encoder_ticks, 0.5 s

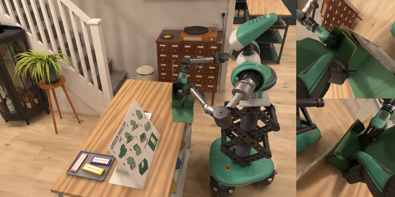R joints 55 42 -50 100 77 -79 -58, 495 -123 829, 19 -15 -97, -14 97 -18, 6, tips 15 39 123, 21 61 125, 4 61 125, -12 60 121, -28 60 109. L joints 52 57 -55 121 66 -56 -37, 473 119 851, 38 10 -92, -12 99 6, 0, tips 14 -39 124, 20 -50 124, 3 -51 125, -12 -53 121, -28 -53 108. Torso joints 220. Base. Camera 248 1603 1884, 25 -80 -55, -96 -26 -6
2669,2522,1484,3187,2920,1148,1386,6,15,39,123,21,61,125,4,61,125,-12,60,121,-28,60,109,2643,2702,1419,3420,2802,1407,1628,0,14,-39,124,20,-50,124,3,-51,125,-12,-53,121,-28,-53,108,220,0,0,2048

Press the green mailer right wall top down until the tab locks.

2517,2640,1543,3337,2863,1399,1305,0,17,45,121,21,55,123,4,58,123,-12,59,121,-28,59,109,2639,2702,1417,3416,2799,1410,1629,0,23,-69,109,20,-35,116,5,-40,118,-12,-49,119,-27,-53,108,220,0,0,2048
